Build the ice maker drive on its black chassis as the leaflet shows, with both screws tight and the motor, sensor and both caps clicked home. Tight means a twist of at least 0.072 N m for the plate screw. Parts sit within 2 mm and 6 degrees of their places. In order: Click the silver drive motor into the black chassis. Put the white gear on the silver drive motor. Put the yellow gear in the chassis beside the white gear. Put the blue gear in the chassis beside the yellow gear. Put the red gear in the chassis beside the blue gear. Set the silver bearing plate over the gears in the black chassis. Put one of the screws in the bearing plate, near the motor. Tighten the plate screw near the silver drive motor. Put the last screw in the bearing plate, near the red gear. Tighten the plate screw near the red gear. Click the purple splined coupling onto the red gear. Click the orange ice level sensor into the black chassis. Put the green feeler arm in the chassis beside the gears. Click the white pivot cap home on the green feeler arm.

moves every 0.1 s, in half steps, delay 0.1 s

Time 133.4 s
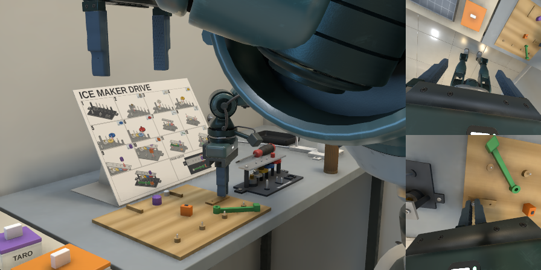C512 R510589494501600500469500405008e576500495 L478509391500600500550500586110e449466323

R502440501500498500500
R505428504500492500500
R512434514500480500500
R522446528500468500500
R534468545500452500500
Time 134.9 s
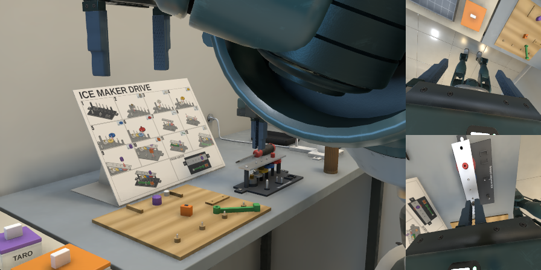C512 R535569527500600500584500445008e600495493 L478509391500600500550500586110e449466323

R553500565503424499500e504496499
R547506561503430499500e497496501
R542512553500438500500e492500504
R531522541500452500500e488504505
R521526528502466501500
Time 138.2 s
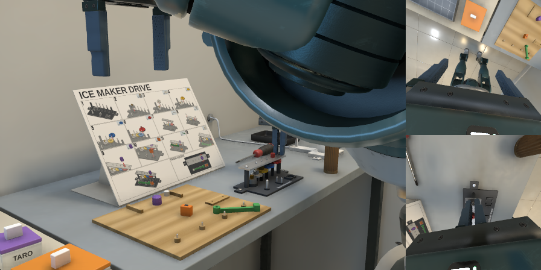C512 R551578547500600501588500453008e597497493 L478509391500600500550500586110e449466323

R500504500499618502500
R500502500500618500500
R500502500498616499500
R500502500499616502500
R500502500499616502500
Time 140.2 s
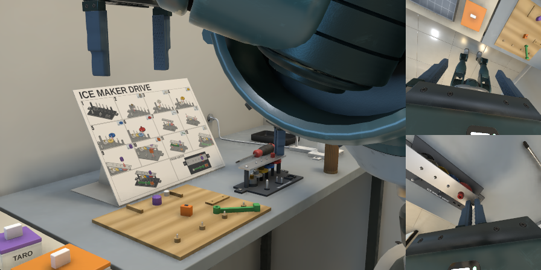C512 R551579547500600501491499600008e596495493 L478509391500600500550500586110e449466323

R498502499499608502500
R498502499500570500500
R498502499500528500500
hold
hold
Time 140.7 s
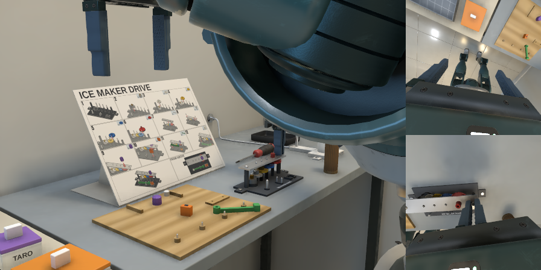C512 R551579547500600500551499586008e596496493 L478509391500600500550500586110e449466323

R498502499499498502510
R498502499499498502507
hold
hold
R500500500500492500500
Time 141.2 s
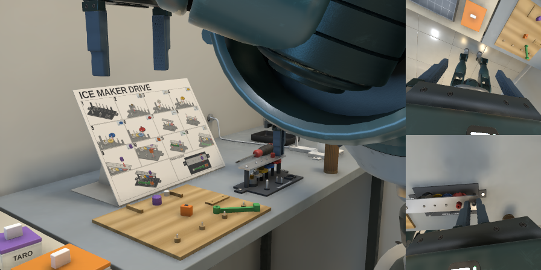C512 R551579547500600500550500587015e596496493 L478509391500600500550500586110e449466323

R500500500501454498500e497494503
R500500500501412498500
R499500502500388500500
R502500501500386500500
R502500501500386500500
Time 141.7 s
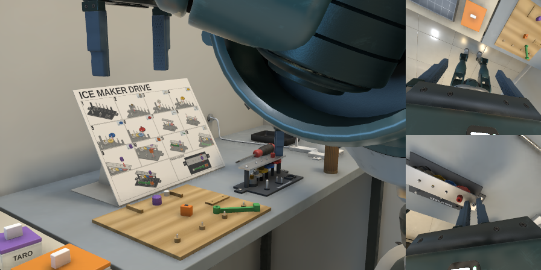C512 R551579547500600500491500600015e596495494 L478509391500600500550500586110e449466322

R500500500500384500500
R500500500500384500500
R500500500503384499500e502498501
R500500500502386501500
R500500500500384500500
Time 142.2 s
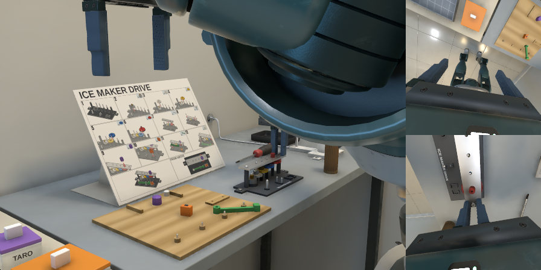C512 R551579547501600500410500544015e596496493 L478509391500600500550500586110e449466323

R502502501501384498500
R499500502501386498500
R500500500500384500500
R500500500500384500500e502496501
R500500500500384500500
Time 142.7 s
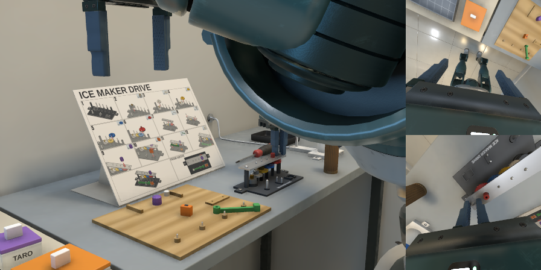C512 R551579547501600500416501445015e596497493 L478509391500600500550500586110e449466323

R498500499500384500500
R500500500500384500500
R502500501501384498500
R500500500501384498500
R498500499500384500500
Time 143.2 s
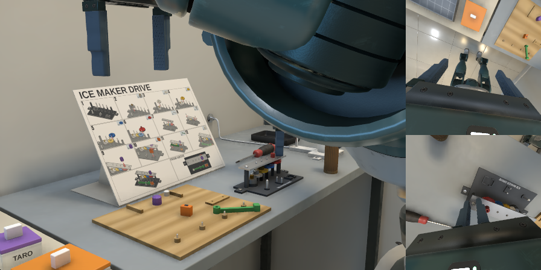C512 R551579547501600501504501400015e597497493 L478509391500600500550500586110e449466323

R500500500500386500500e502494501
R502500501500384500500
R500500500500384500500
R498500499500384500500
R500500500500386500500
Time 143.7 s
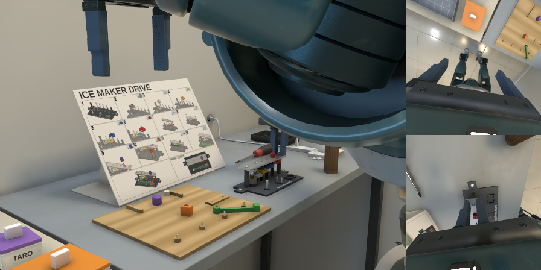C512 R551579547500600501588500452015e597496493 L478509391500600500550500586110e449466323

R500500500501384498500
R500500500501386498500
R500500500500392500500
R500500500500430500500
hold
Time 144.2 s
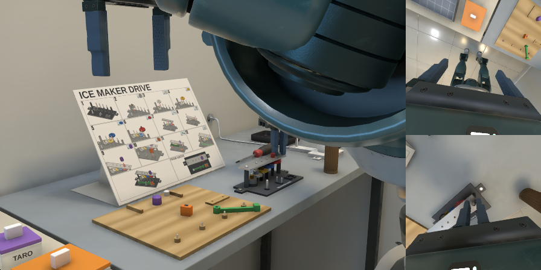C512 R551579547500600500589500546015e597497493 L478509391500600500550500586110e449466323

hold
R500500500500500500485
hold
hold
hold
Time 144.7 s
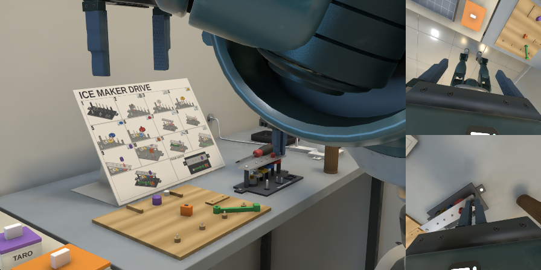C512 R551579547500600500586500551008e597497493 L478509391500600500550500586110e449466323

R498500499500508500500
R498500499500546500500
R500500500500586500500e497492503
R500500500499608502500
R500500500499616502500
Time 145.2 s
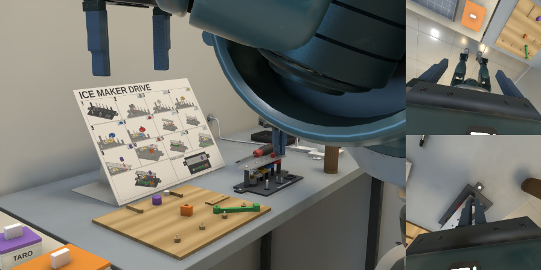C512 R551579547500600500599500513008e597497493 L478509391500600500550500586110e449466323

R500500500500616500500
R498500499500616500500
R498500499500616500500
R500500500499616502500
R500500500499614502500
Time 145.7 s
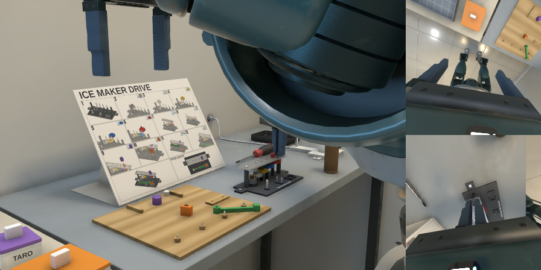C512 R551579547501600501562500422008e597497493 L478509391500600500550500586110e449466323

R500500500500616500500
R500500500500616500500e500492500
R500500500500616500500
R500500500500616500500
R500500500500616500500
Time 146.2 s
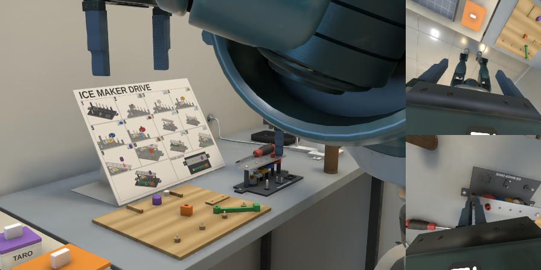C512 R551579547501600500455501411008e596496493 L478509391500600500550500586110e449466323

R500500500500614500500
R500500500500614500500
R498500499499616502500
R498500499499616502500e499494502
R498500499500616500500
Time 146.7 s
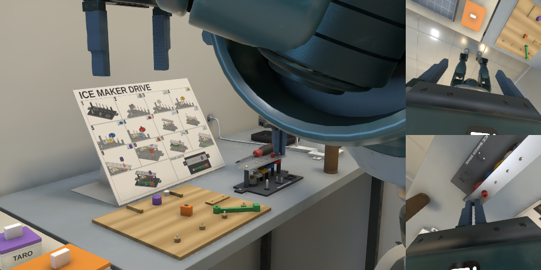C512 R551579547501600500402501482008e596496493 L478509391500600500550500586110e449466323

R498500499500616500500
R498500499500616500500
R500500500500616500500
R498500499500616500500
R498500499500616500500
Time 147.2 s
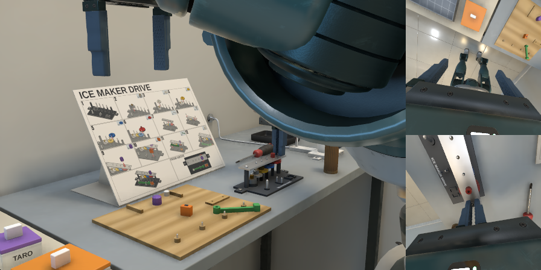C512 R551579547501600500433500575008e596496494 L478509391500600500550500586110e449466323

R498500499499616502500e502494501
R498500499499616502500
R498500499500616500500
R498500499499608502500
R498500499499570502500
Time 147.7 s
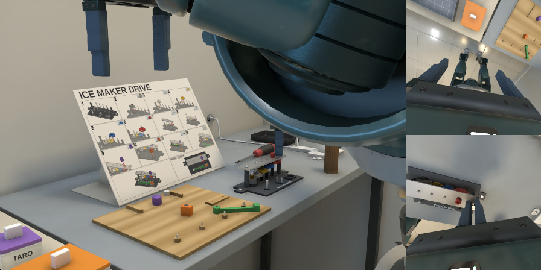C512 R551579547501600500529500596008e596495494 L478509391500600500550500586110e449466323

hold
hold
hold
R498500499500500500510
R498500499500500500507
hold
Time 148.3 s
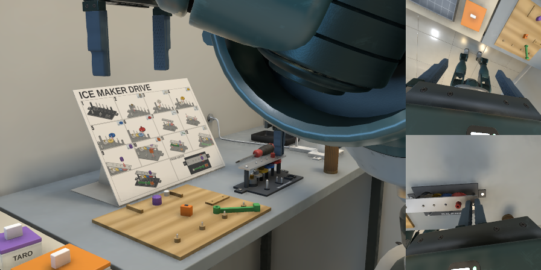C512 R551579547501600500549500587010e596495494 L478509391500600500550500586110e449466323

R502500501
R502500501499476502500
R502500501500432500500
R502500501502398501500
R500500500502386501500e501496503
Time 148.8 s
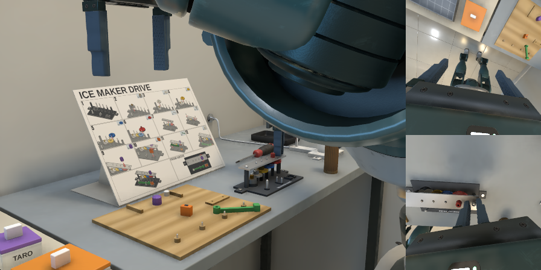C512 R551579547500600500530500595015e596496494 L478509391500600500550500586110e449466323

R500500500500386500500
R498500499501384498500
R500500500501384498500
R502500501500384500500
R502500501500384500500
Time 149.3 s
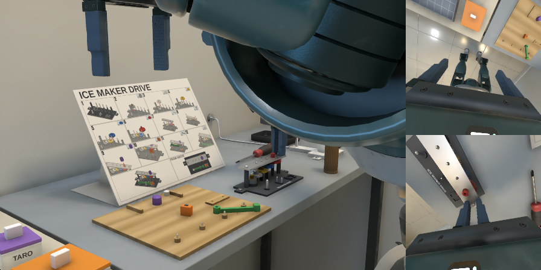C512 R551579547501600500435500576015e596496494 L478509391500600500550500586110e449466323

R500500500500386500500
R500500500501386498500
R500500500503386499500e502498501
R500500500500384500500
R500500500500384500500
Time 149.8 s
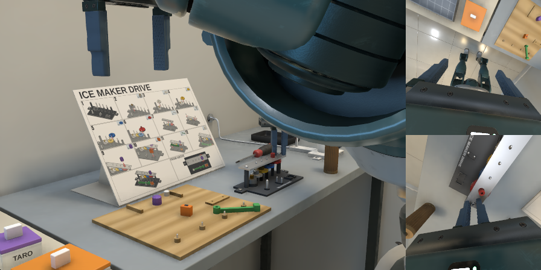C512 R551579547501600501401501483015e596496493 L478509391500600500550500586110e449466323

R500500500500384500500
R500500500500386500500
R500500500500386500500
R500500500500386500500e499496502
R500500500501384498500
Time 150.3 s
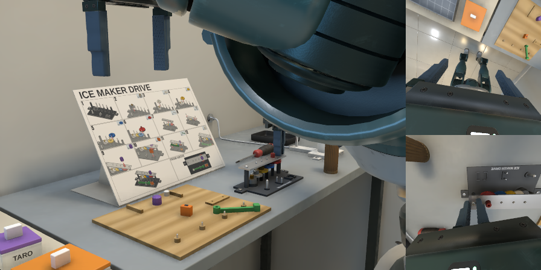C512 R551579547501600501463501407015e597497493 L478509391500600500550500586110e449466323

R498500499500384500500
R500500500500384500500
R500500500500384500500
R500500500500386500500
R500500500500386500500
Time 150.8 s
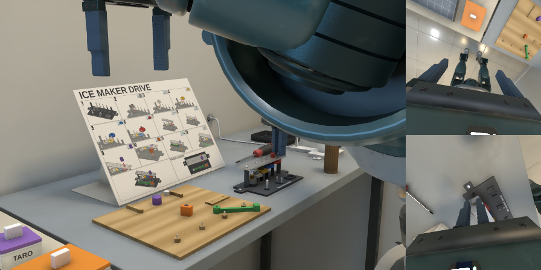C512 R551579547500600501561500420015e597497493 L478509391500600500550500586110e449466323

R502500501501384498500
R500500500503384499500e499494502
R500500500500386500500
R498500499500386500500
R500502500500410500500
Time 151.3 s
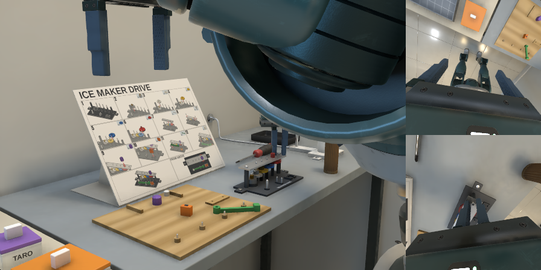C512 R551579547500600501599500511015e597496493 L478509391500600500550500586110e449466323

R500500500500452500500
hold
hold
R500500500500500500485
hold
